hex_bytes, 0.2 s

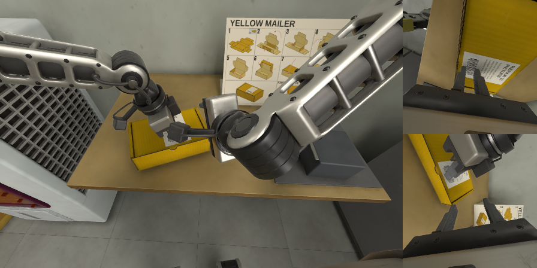R 14 273 270, -26 59 77, -18 -81 56, 60. L -70 357 300, 30 95 9, -32 1 95, 19. Base. Head -6 50. Camera 443, 0 77 64, 100 0 0

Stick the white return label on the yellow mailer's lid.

80080080080080080073E87B7D86758028077FF778800800800800800
